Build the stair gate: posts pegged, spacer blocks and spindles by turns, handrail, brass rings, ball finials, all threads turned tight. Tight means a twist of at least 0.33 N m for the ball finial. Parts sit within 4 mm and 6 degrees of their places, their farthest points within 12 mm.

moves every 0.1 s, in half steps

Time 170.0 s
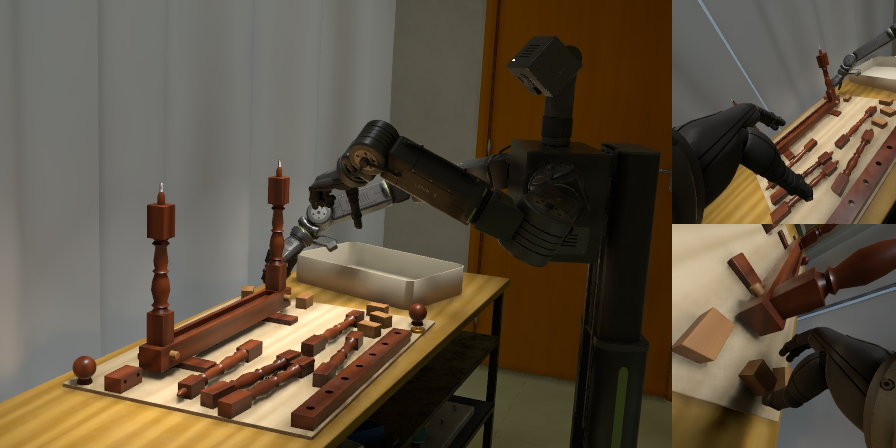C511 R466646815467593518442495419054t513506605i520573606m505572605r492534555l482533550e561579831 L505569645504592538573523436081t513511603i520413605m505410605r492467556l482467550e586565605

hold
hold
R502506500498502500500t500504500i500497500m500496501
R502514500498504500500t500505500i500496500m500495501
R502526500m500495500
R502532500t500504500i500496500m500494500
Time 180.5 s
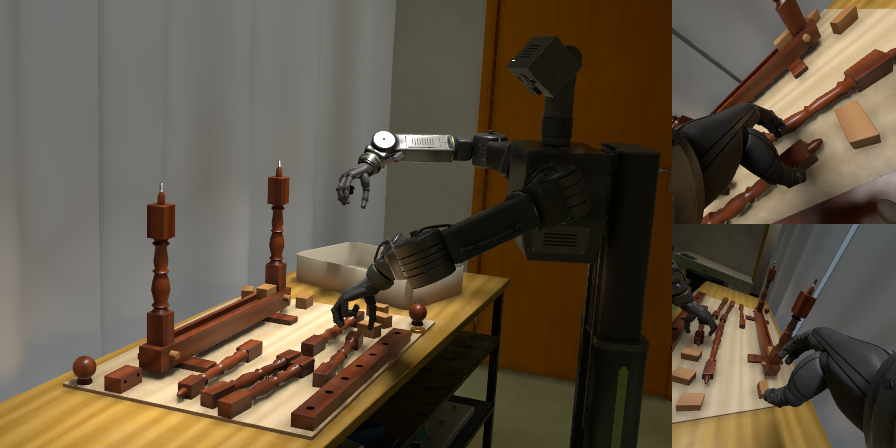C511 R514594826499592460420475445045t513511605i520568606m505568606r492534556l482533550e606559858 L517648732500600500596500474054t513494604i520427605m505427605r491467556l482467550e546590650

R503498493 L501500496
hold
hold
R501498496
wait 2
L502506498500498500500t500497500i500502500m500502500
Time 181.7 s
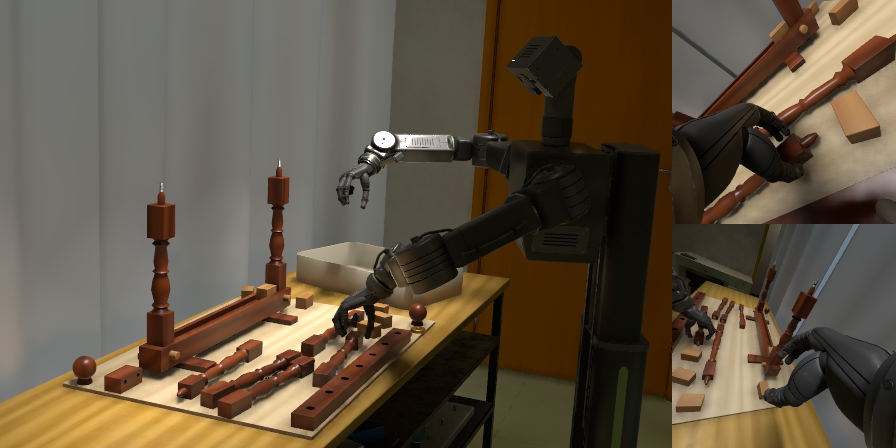C511 R514594825499592460420475445045t513511605i520568606m505568606r492534556l482533550e606559858 L517653731500600500597500474040t513487604i519435605m505435605r491467556l482467550e547592651

L502524498t500496500i500505500m500505500
Lt500496500i500505500m500505500
Lt500496500i500505500m500505500
Lt500496500i500505500m500505500
Lt500496500i500505500m500505500
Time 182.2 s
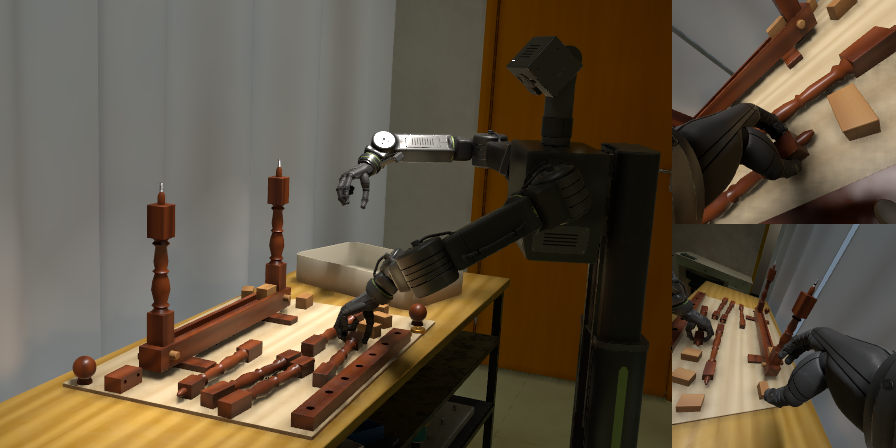C511 R514594825499592460420475445045t513511605i520568606m505568606r492534556l482533550e606559858 L517656731500600500597500474028t513483605i520442606m505442605r491467556l482467550e548594651

Lt500501500i500505500m500502500
Lt500496499i500501499
Lt500491498i500502499m500502499r500499498l500500498
L503484503t501485497i500504499m500504498r501500497
L505456513500500502500t501487498m500505498l501500498e486480511
L505420513i499507499m500506498r500500498l501499498e473448510
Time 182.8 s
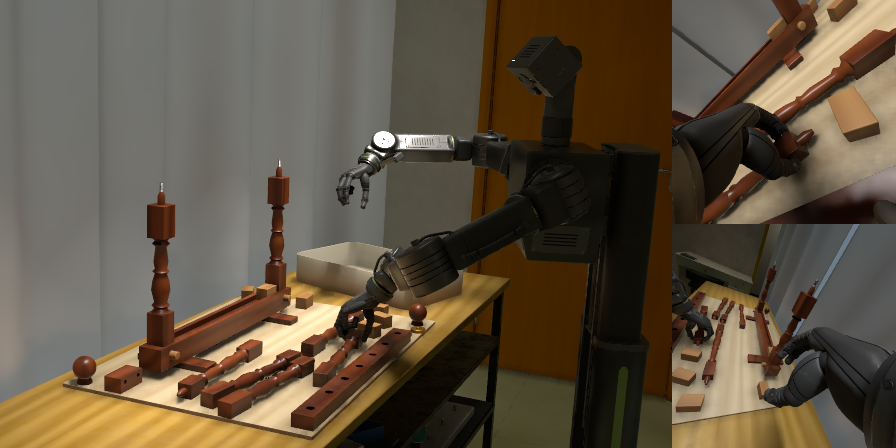C511 R514594825499592460420475445045t513511605i520568606m505568606r492534556l482533550e606559858 L517654732500600500597500474026t513481604i520442606m505442605r492467553l482467548e547593651

L500388500m500507498r500500498e465404497
L496370480i499507498r500500498l500500498e466368483
L491362459t501488497r500500498l500500498e477344468
L490362443e493332457
L487364431m500505498r500500498l500500498e515340446
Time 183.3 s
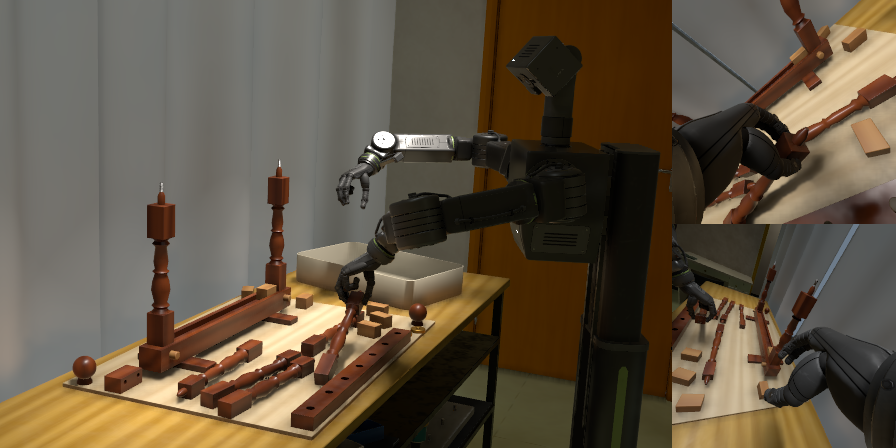C511 R514594825499592460420475445045t513511605i520568606m505568606r492534556l482533550e606559858 L516630728499600501597501474026t513482605i520443605m505443605r492466551l482466545e542569647

L485370421
L481376412
L477384403r500499498l500499499
L474394391
L472406383
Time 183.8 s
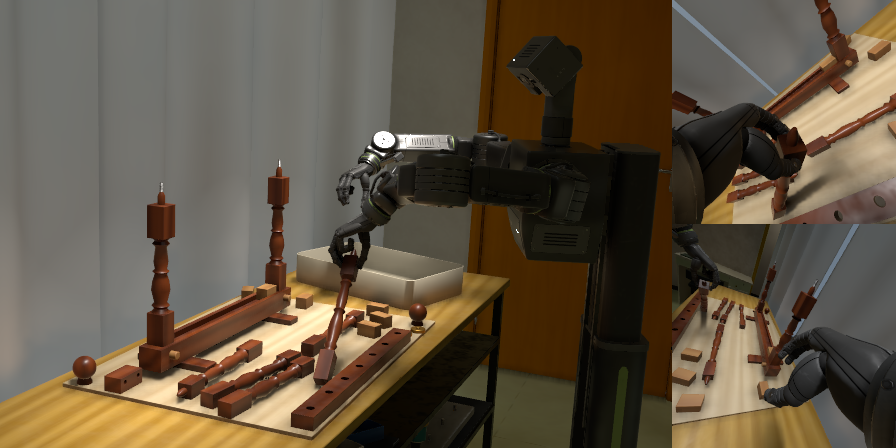C511 R514594825499592460420475445045t513511605i520568606m505568606r492534556l482533550e606559858 L511606711499600500597501474026t513481604i520443605m506443605r492466548l482466544e552550631

L471418375e584476416
L469432370m499506498r499499499l500499499
L468444364
L467458360
L465470356
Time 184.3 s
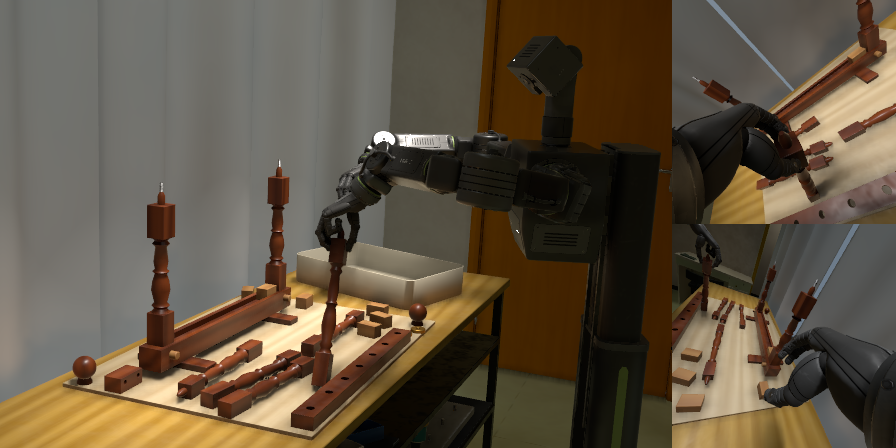C511 R514594825499592460420475445045t513511605i520568606m505568606r492534556l482533550e606559858 L505593686500600501597501474026t513481604i520443605m505443605r491465547l482464543e569548615

L465482360
L469492370
L474500389
L478504411
L486490437
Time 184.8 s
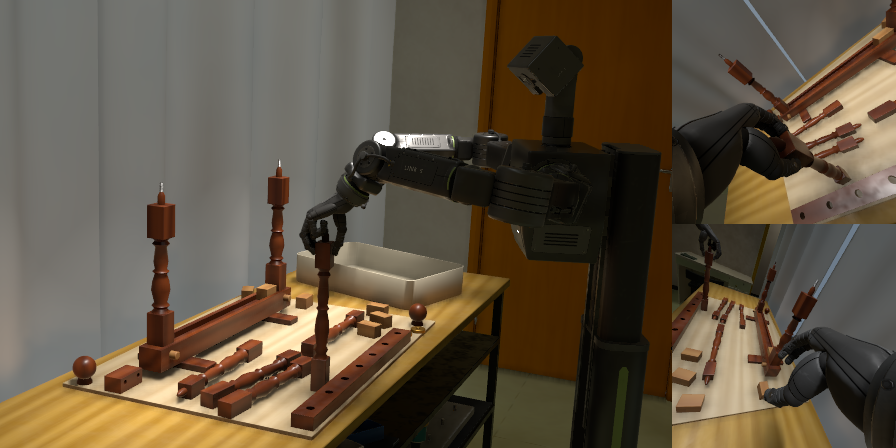C511 R514594825499592460420475445045t513511605i520568606m505568606r492534556l482533550e606559858 L498590662500600501597501474026t513481604i520443605m505443605r491465547l482464543e580553608

L493464467e508486498
L499432486
L502402498
L504394499
L502404502
